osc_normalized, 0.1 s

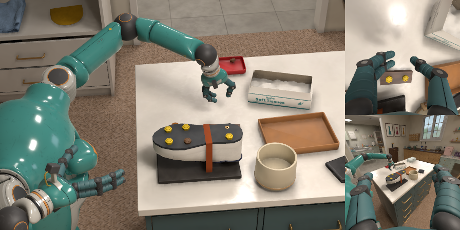R 283 -251 450, 54 84 -7, 84 -54 1, 126, tips 0 -75 146, 12 74 147, -12 74 147. L 531 465 95, 20 30 -93, 97 10 24, 32, tips 0 25 146, 12 -24 147, -12 -24 147. Base. Camera 603 -1137 1364, -12 75 -65, 99 12 -4

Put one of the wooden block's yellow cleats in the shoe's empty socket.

[0.000, 0.000, 0.000, 0.000, 0.000, 0.000, -1.00, 0.000, 0.000, 0.000, 0.000, 0.000, 0.000, 0.000, 0.000, 0.000, -0.013, -0.113, -0.029, -0.107, 0.052, 0.073, 0.49, 0.000, 0.000, 0.000, 0.000, 0.000, 0.000, 0.000, 0.000, 0.000, 0.000, 0.000, 0.000]
